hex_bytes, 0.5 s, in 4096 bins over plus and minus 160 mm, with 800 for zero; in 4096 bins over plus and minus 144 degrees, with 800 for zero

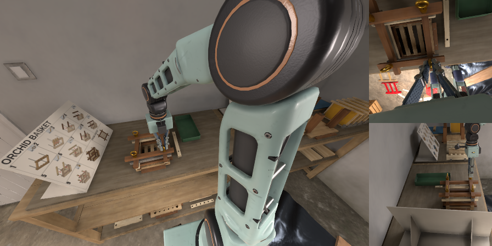R -102 463 384, -1 100 0, 93 1 37, 12. Base. Camera 630, 0 64 77, 100 0 0

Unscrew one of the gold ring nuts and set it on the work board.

8057FC7FE7FC800812B21800800800
